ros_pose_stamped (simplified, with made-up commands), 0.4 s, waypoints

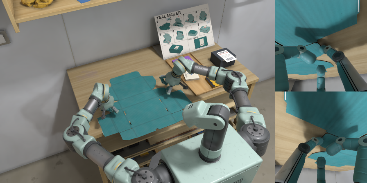R 677 -205 18, 35 16 -92, 0 99 17, 12, tips 0 -3 149, 17 10 108, -16 9 108. L 674 170 18, 35 -16 -92, -1 99 -17, 12, tips 0 4 149, 17 -10 109, -16 -10 108. Base. Camera -318 356 1061, 69 -26 -68, -39 -92 -5
right_pose: {position: {x: 0.6771, y: -0.2050, z: 0.0177}, orientation: {x: 0.014, y: 0.981, z: 0.085, w: 0.176}}
right_gripper: {position: 0.0116}
right_thumb: {thumb_x: 0.0000, thumb_y: -0.0031, thumb_z: 0.1486}
right_index: {index_x: 0.0168, index_y: 0.0099, index_z: 0.1083}
right_middle: {middle_x: -0.0163, middle_y: 0.0094, middle_z: 0.1079}
left_pose: {position: {x: 0.6740, y: 0.1703, z: 0.0179}, orientation: {x: -0.022, y: 0.980, z: -0.083, w: 0.177}}
left_gripper: {position: 0.0121}
left_thumb: {thumb_x: 0.0000, thumb_y: 0.0036, thumb_z: 0.1488}
left_index: {index_x: 0.0169, index_y: -0.0097, index_z: 0.1086}
left_middle: {middle_x: -0.0163, middle_y: -0.0097, middle_z: 0.1084}
base: {forward: 0.0000, left: 0.0000, turn_left: 0.000}

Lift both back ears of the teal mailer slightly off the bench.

right_pose: {position: {x: 0.6765, y: -0.1939, z: 0.0427}, orientation: {x: 0.018, y: 0.981, z: 0.083, w: 0.175}}
right_gripper: {position: 0.0118}
right_thumb: {thumb_x: 0.0000, thumb_y: -0.0028, thumb_z: 0.1488}
right_index: {index_x: 0.0161, index_y: 0.0099, index_z: 0.1089}
right_middle: {middle_x: -0.0157, middle_y: 0.0090, middle_z: 0.1085}
left_pose: {position: {x: 0.6746, y: 0.1592, z: 0.0429}, orientation: {x: -0.016, y: 0.981, z: -0.084, w: 0.175}}
left_gripper: {position: 0.0125}
left_thumb: {thumb_x: 0.0000, thumb_y: 0.0020, thumb_z: 0.1484}
left_index: {index_x: 0.0170, index_y: -0.0097, index_z: 0.1085}
left_middle: {middle_x: -0.0163, middle_y: -0.0098, middle_z: 0.1083}
base: {forward: 0.0001, left: -0.0006, turn_left: 0.000}
